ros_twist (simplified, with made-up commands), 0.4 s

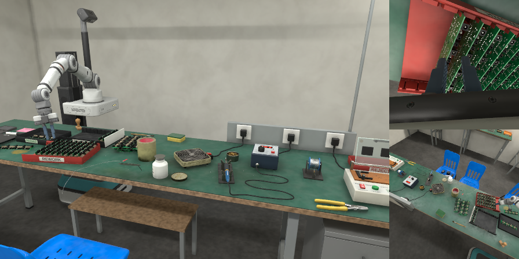R 326 -702 86, 24 -12 -96, 78 61 11, 20. Base. Camera 1507 -1795 569, -30 91 -30, 95 32 0

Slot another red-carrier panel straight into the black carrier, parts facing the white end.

twist: {linear: {x: -0.005, y: 0.028, z: 0.005}, angular: {x: 0.21, y: 0.28, z: -0.58}}
gripper: {position: 0.020}
cmd_vel: {linear: {x: 0.000, y: 0.000}, angular: {z: 0.000}}
